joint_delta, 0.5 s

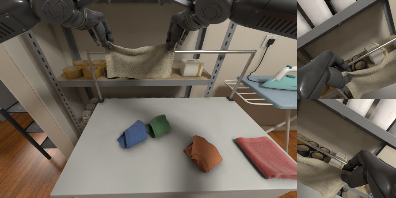R joints 140 31 -102 88 74 -58 67, 636 -78 1182, 43 20 -88, 90 2 44, 2, tips 15 35 124, 21 52 126, 4 52 125, -12 50 121, -28 55 109. L joints 132 39 -89 91 69 -66 61, 631 140 1184, 43 -18 -88, -90 -1 -44, 3, tips 15 -37 124, 20 -54 125, 4 -55 125, -12 -53 121, -27 -50 109. Torso joints 182. Base. Head 0 27. Camera 170 0 1279, 80 0 -59, 0 -100 0

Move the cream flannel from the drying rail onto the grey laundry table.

R473558482571466518525498t501518493i498488495m501495497r500500500l501500501 L476490471552460507577497t502485494i499510496m501504498r500500500l500500500 B500500500 E500500
